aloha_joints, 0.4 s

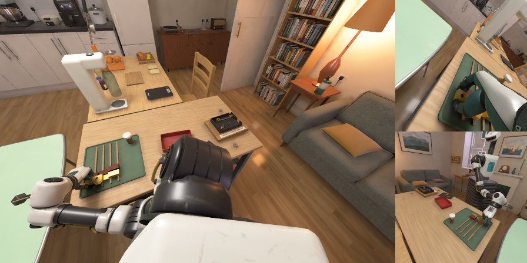R joints 24 -8 77 -42 -82 65, 536 -265 783, 1 -2 -100, 46 -89 2, 23, tips 15 29 125, 23 66 126, 6 66 125, -10 43 56, -22 42 51. Torso joints 331. Base. Head -85 48. Camera 22 -81 1430, 3 -67 -74, -99 -10 5
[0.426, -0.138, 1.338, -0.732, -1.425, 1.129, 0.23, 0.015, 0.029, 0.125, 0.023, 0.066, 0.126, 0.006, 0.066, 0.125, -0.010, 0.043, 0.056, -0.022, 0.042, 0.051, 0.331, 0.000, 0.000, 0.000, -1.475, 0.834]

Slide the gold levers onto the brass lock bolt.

[0.426, -0.138, 1.338, -0.732, -1.426, 1.129, 0.40, 0.015, 0.020, 0.125, 0.023, 0.073, 0.126, 0.006, 0.074, 0.125, -0.010, 0.040, 0.059, -0.022, 0.041, 0.055, 0.331, 0.000, 0.000, 0.000, -1.473, 0.835]
